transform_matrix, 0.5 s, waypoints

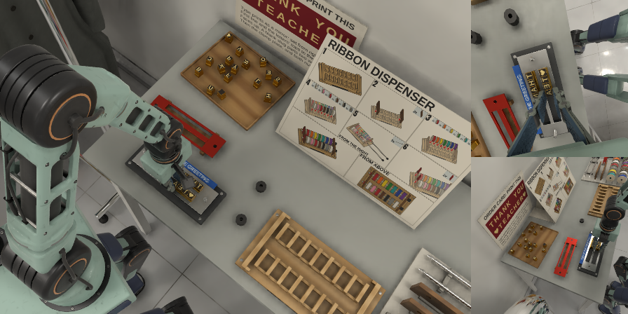R 311 88 50, 1 0 -100, -96 -26 -1, 18. Camera 171 -299 1129, 25 30 -92, 81 -59 3
matrix: 0.262 -0.965 0.006 0.311 -0.965 -0.262 0.001 0.088 0.000 -0.006 -1.000 0.050; gripper: 0.018

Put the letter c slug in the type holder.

matrix: 0.271 -0.963 0.006 0.321 -0.963 -0.271 0.001 0.097 0.001 -0.007 -1.000 0.074
